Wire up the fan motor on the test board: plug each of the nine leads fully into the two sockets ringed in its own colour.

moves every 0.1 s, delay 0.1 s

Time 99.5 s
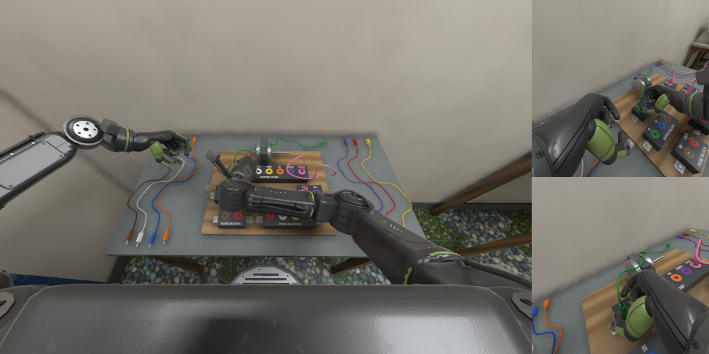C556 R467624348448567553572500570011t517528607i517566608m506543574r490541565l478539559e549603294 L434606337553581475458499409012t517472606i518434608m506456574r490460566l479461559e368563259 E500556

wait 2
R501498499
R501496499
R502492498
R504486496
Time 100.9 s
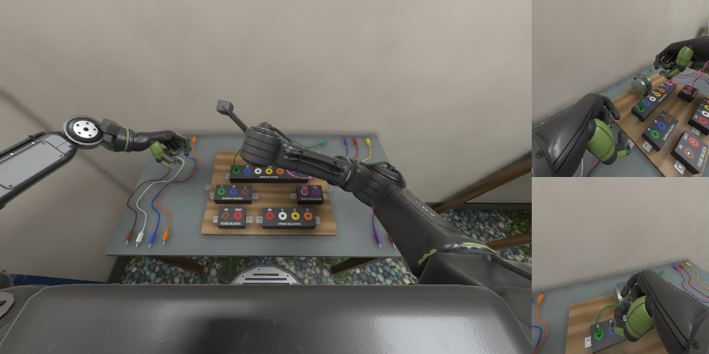C556 R485597350456585528554500584012t517528606i518566607m506543574r490540566l478539559e562588305 L434606337553581475458500409012t517472606i518434608m506456574r490460566l479461559e368563259 E500556

R549477522488482481500e534461508
R552486524490482480500e532469502
R554495526492482479500
R555504527493481479500
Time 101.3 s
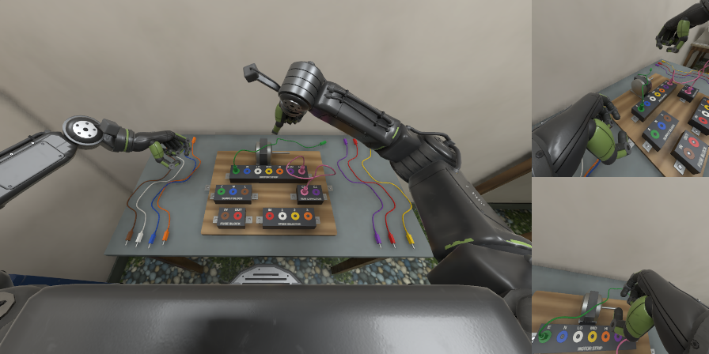C556 R507589360479598504530503595012t517528606i518566607m506543574r490540566l478539559e577570309 L433606337553581475458499409012t517472606i518434608m506456574r490460566l479461559e367563258 E500556

R555514527495481479500
R554521528497482478500
R550527528498482479500
R546533528499482479500
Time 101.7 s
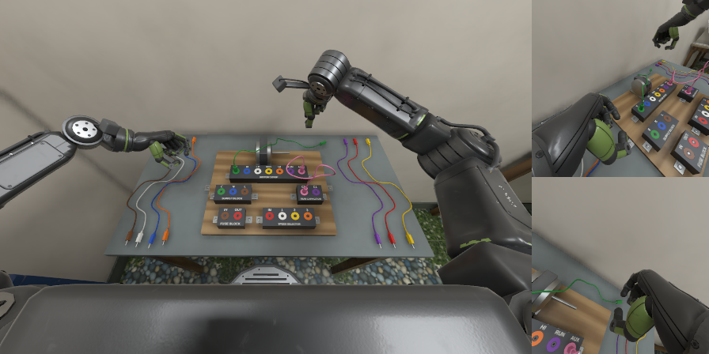C556 R532596372511599495503504600012t517528606i518566607m506543574r490540566l478539559e587564306 L433606337553581475458500409012t517472606i518434608m506456574r490460566l479461559e367563258 E500556

R542539527501482479500
R535545525503482479500
R528549523504482479500
R521551519505483481500
